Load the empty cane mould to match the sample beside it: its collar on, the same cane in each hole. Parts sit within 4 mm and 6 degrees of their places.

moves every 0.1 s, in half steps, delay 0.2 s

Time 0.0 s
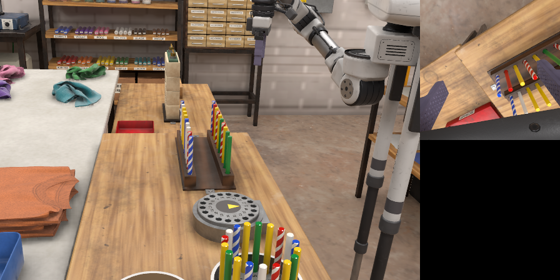C522 R541571583500600499481499402110e585548654

hold
B500501500
B500505500
B500511500
B499517500
B499522500
B499526500
B499530500
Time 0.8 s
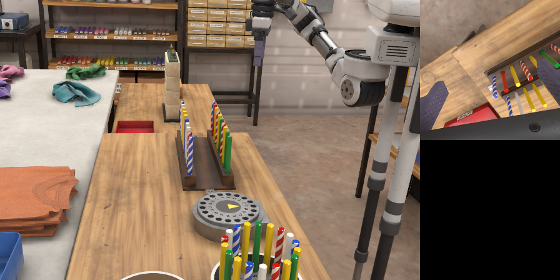C522 R540571578500600499481499402110e584548648

B499534500
B499537500
B499540499
B499542499
B498543500
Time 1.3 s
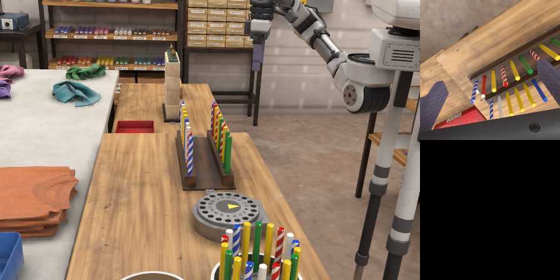C522 R537571561500600499481499402110e582548629

B498543500
B499542500
B499542500
B499540500
B499538500
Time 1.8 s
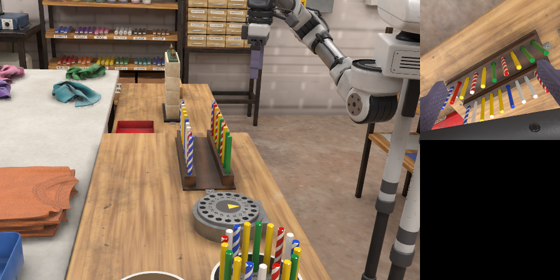C522 R534571538500600499481499402110e578548607

B499535500
B499532500
B499528500
B499523500
B499518499
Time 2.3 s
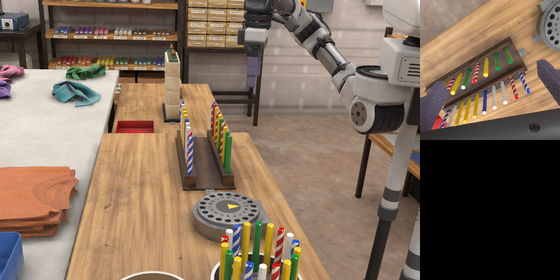C522 R531571519500600499481499402110e575548589

B499513499
B500508500
hold
hold
hold
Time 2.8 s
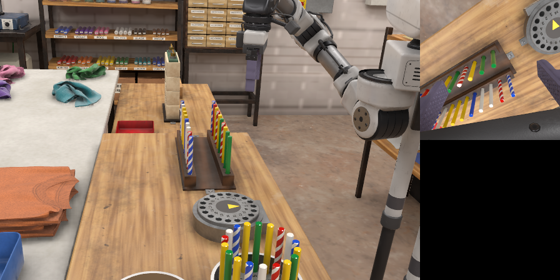C522 R530571512500600499481499402110e574548583

hold
hold
hold
R490516480500496500500
R476534455500492500500
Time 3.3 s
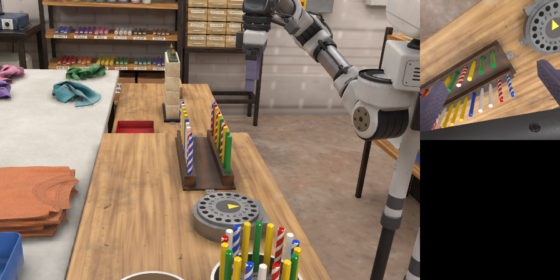C522 R529571512500600499481499402110e574548583

R461540429500490500500
R452538411500488500500
R449534403500486500500e420486435
R447532400500486500460e423488428
R445532401500486503460e425494424
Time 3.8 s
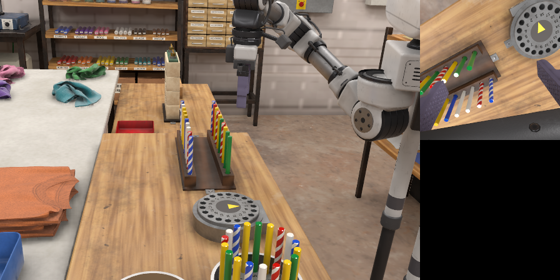C522 R521580496500600499489499401110e558546572

R447532400500486503460e428502422
R447532400498486501460e432506416
R447530400498486501460
R445530401498486501460
R445532401498486501500
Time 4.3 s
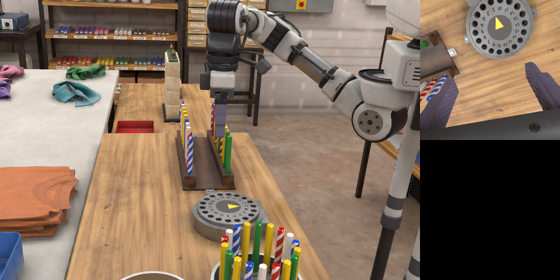C522 R507589469501600500502500400070e539547550

R447532400498486501500
R447532400500486503500
R445532401501486502500
R445532401500486500500
R447530400498486501500
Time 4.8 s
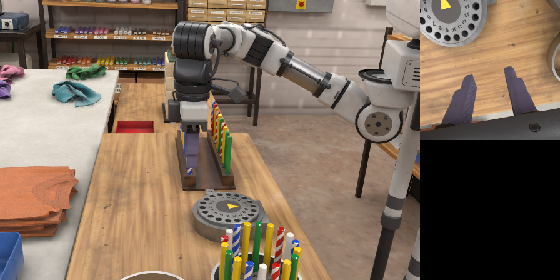C522 R493597443500600500515500401036e526553523

R448534401498486501500
R452548411498486501500
R458564424498488501500
R470566450500488503500
R483558475500490503500
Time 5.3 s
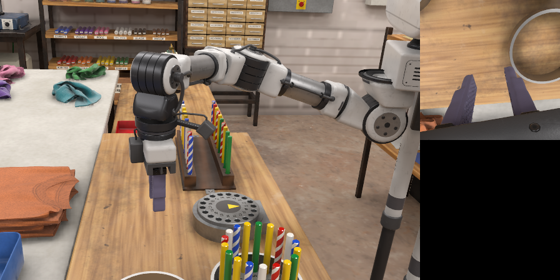C522 R481608418501600500528500404036e523563494

R494534492
hold
hold
hold
hold
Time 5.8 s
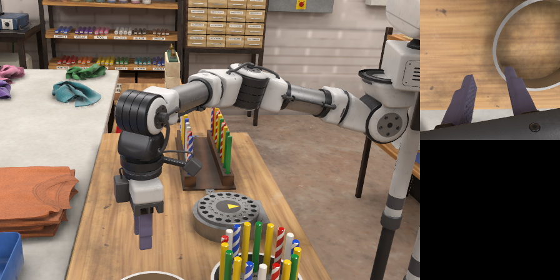C522 R478618413500600500533500406036e522567491

R498528497
R498560494
R500582493
R500584493
R500566493
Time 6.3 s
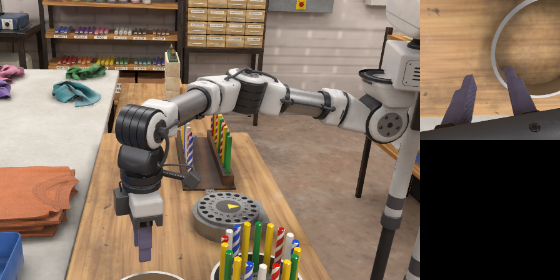C522 R477628412500600500533500405036e521572491

R501544494
R500522497
R500508500499500498500
hold
hold
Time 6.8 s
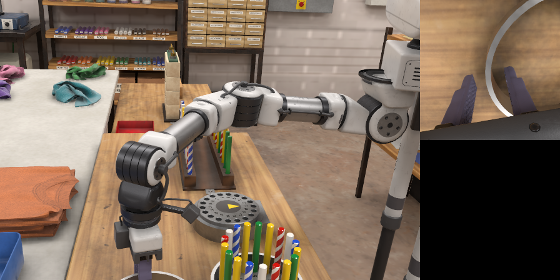C522 R477639411500600500533500405036e521577490

R500500500500500500464
hold
hold
hold
hold
hold
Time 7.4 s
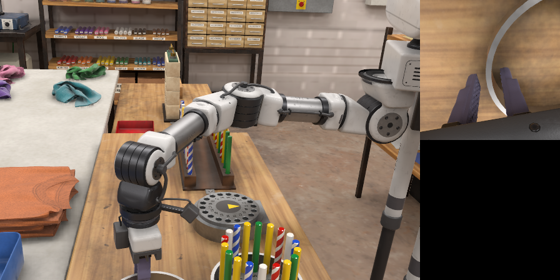C522 R477639411500600500533499405012e521577490

R502494499
R502474499
R502446499
R502418499
R501402502
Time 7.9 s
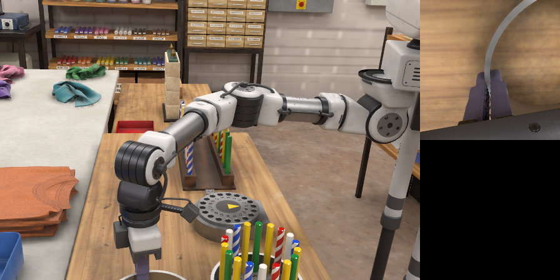C522 R477634411500600501533501405004e521575490

R499402516
R500412533
R503434563
R506454588
R512476602e498476610
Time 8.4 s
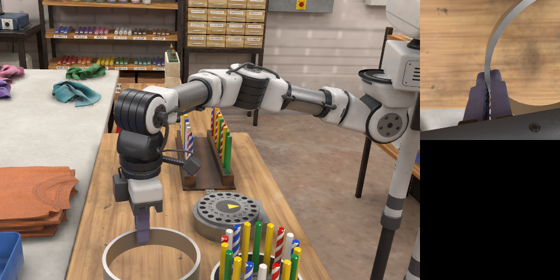C522 R477613416500600501533501406004e522564496

R517490602e505482612
R523502600499500498500e509490608
R529510598e515498609
R538514597e521502610
R542516596e528500607
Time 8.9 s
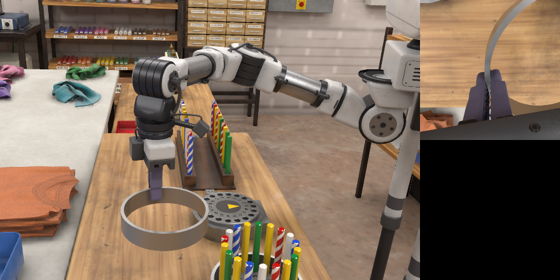C522 R482611445499600501533502406004e524560524

R549516591
R555516589
R561518584
R566518580
R570518575
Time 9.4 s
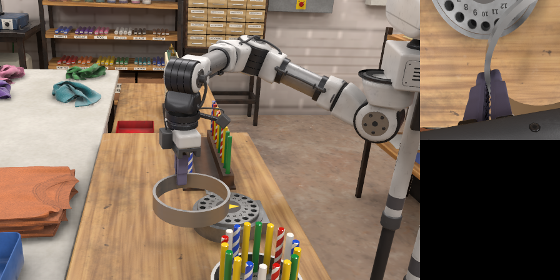C522 R494615467499600501533502406004e533560551

R568518569
R556516551
R540512533
R521506514
hold
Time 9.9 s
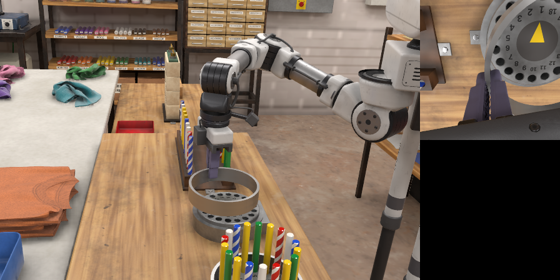C522 R510621485499600501533502406004e545561568

hold
R499496498496500498500
hold
R500496497496500498500
R501504494
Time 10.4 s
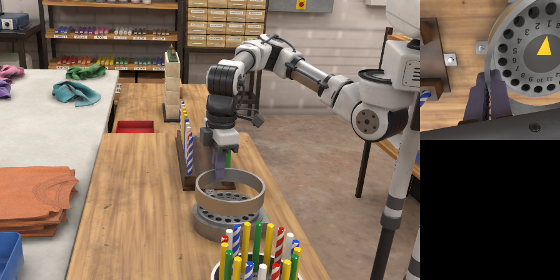C522 R511621485500600501533501406004e546562569

R500514493
R499518496496500498500
R500516497
R502516499
R502516499
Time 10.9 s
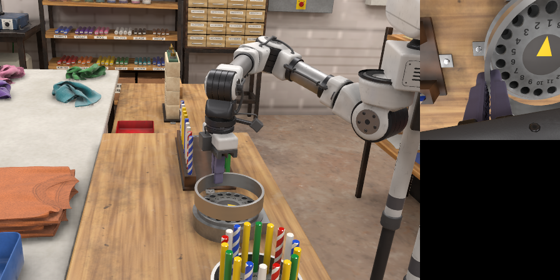C522 R511625485501600500533500405004e544564568

R500516500
R500512500
R500504500
R501498502497500500500
hold
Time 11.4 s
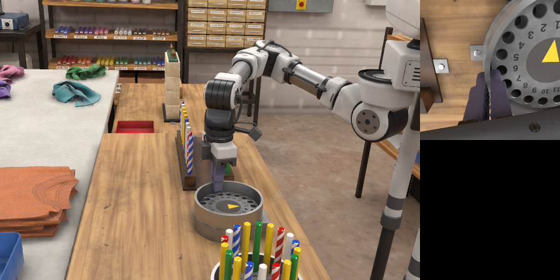C522 R511629484501600499533499406004e544567569

hold
R500500500503500500518
hold
R500502500
hold
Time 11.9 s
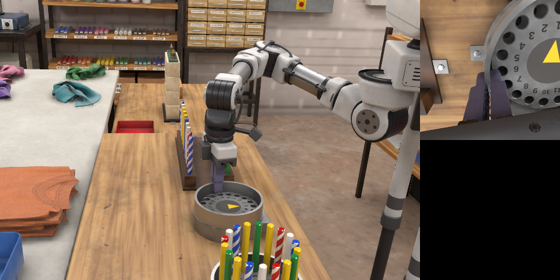C522 R511629485500600500533500406004e544566569

hold
hold
R500498500
R500484500
R500468503500502500500
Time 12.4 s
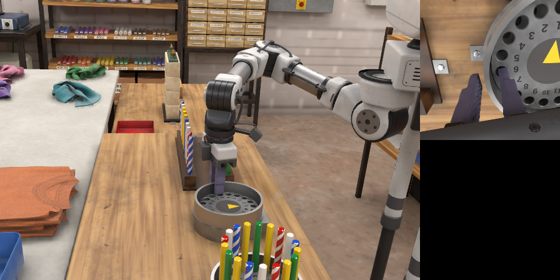C522 R511630485500600500533500406022e544566569

R496456508500508500500
R494450515500518500500
R488448524500526500500
R484450532500532500500
R481452537500536500500
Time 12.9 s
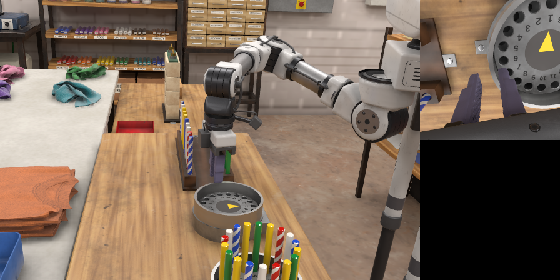C522 R510620487500600500524500403022e547561570

R481454537500536500500
R481458537500534500500
R481460537500534500500
R481464537500536500500e517490510
R481470537500536500500e508508511
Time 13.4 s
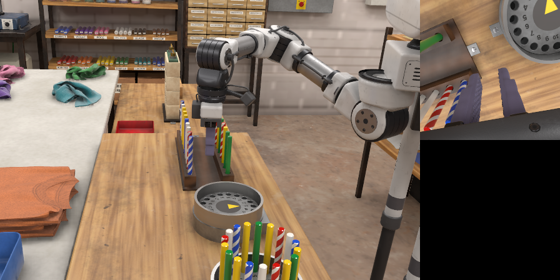C522 R505607497500600500492500400022e554554573

R481476537501534502500e508508511
R481484537501534502500e514494509
R482490539500536500500
R482496539500536500500
R481500537500534500500
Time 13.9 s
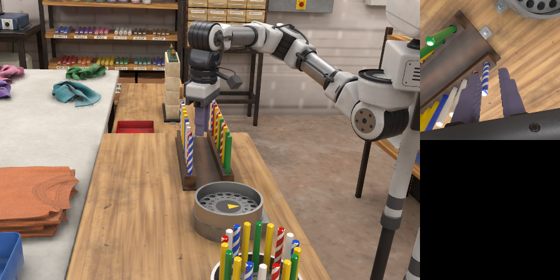C522 R499601507500600500460500408022e557554576

R481502537500534500500
R481504537500530500500
R483506533501522502500
R487506525501512502500
R492504516
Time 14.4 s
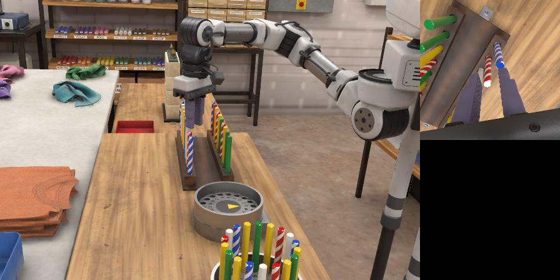C522 R494601518500600500434500425022e560553578

hold
hold
hold
R498520501
R497540502
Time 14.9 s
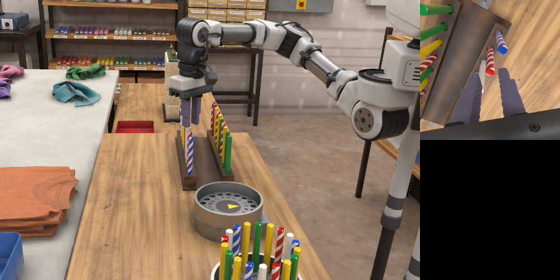C522 R493602520500600500432500426022e561554578

R498548501
R500540500
R500524500
hold
hold
